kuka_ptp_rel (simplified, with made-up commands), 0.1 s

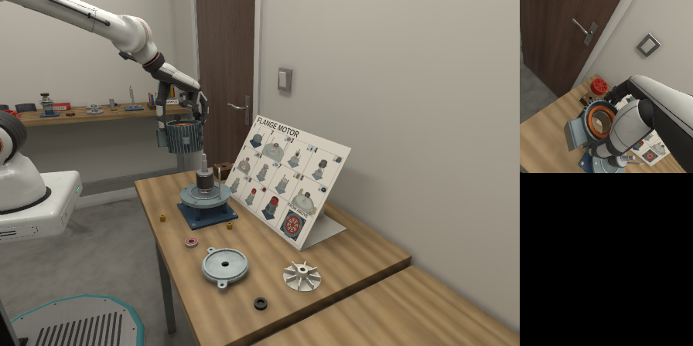R joints -4 -14 124 11 41 -45, 530 97 259, 1 0 -100, 91 41 1, 112, tips 22 2 177, 33 136 181, 8 135 178, -14 60 80, -31 60 73. Torso joints 504. Base. Camera 459 -889 512, 30 86 -41, 95 -32 3

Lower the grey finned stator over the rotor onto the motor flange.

PTP_REL {A1 2.95, A2 1.14, A3 -2.35, A4 2.03, A5 4.48, A6 -8.39}
GRIP(97.2)
